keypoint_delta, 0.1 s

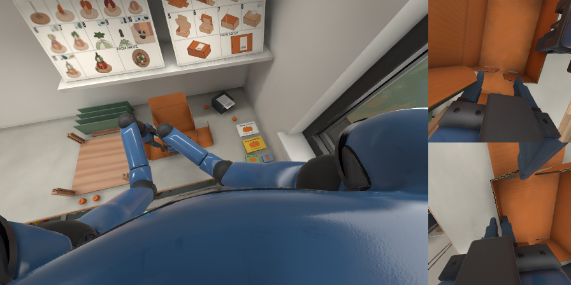R -218 764 333, 0 100 1, -25 -1 97, 13. L -331 741 391, 25 96 11, 27 4 -96, 67. Base. Camera 829, 0 89 45, 100 0 0

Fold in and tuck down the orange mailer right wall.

R500473503501499492499500501 L502516499500500492497502501 B500500500
